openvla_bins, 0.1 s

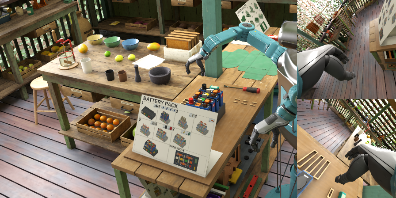R 274 -152 2065, 12 85 51, -83 -19 52, 74, tips 15 2 124, 21 91 126, 4 92 125. L 415 167 1264, 12 85 51, 98 -17 5, 43, tips 15 -18 125, 21 -76 126, 5 -76 126. Base. Camera 2036, -12 -85 -51

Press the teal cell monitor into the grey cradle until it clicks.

143 131 143 128 128 128 198 128 128 128 128 128 128 128 128 128 128 128 128 128 128 128 114 128 128 128 128 128 128 128 128 128 128 128 128
